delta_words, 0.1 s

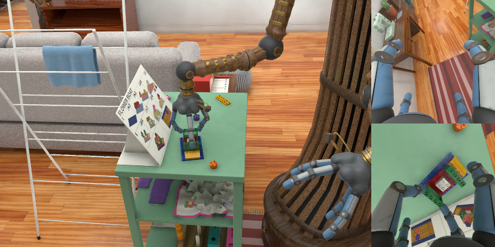R -52 1030 1443, 0 100 -1, -100 0 -6, 59, tips 0 -39 178, 116 0 177, 0 39 178, -115 0 177. L 287 827 789, -75 65 -7, -16 -8 98, 195, tips 0 110 179, 110 0 179, 0 -110 179, -110 0 179. Base. Camera 1869, -4 57 82, 100 7 0

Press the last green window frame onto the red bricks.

R left 2 down 5 tipaway 0 close 15t500507498i500500500m500490496r500500500 L right 0 B500500500
